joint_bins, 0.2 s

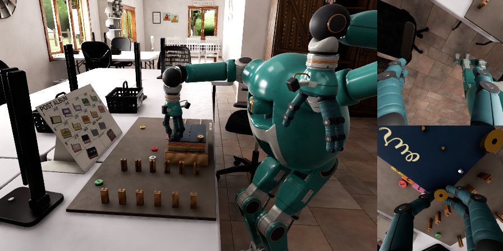R joints 101 47 -62 100 -94 97 144, 499 -71 868, 0 0 -100, -33 94 0, 15, tips 0 -17 145, 12 19 147, -12 11 145. L joints 86 130 -42 120 -55 97 -66, 320 424 1053, 0 0 -100, 0 -100 0, 126, tips 0 75 145, 12 -74 147, -12 -74 147. Torso joints 391. Base. Camera 776 846 1275, -33 -88 -35, -94 35 1

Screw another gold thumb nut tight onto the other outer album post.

127 127 130 128 127 129 191 0 128 128 128 128 128 128 128 128 128 128 128 128 128 128 128 127 255 128 128 128 128 128 128 128 128 128 128 128 128 128
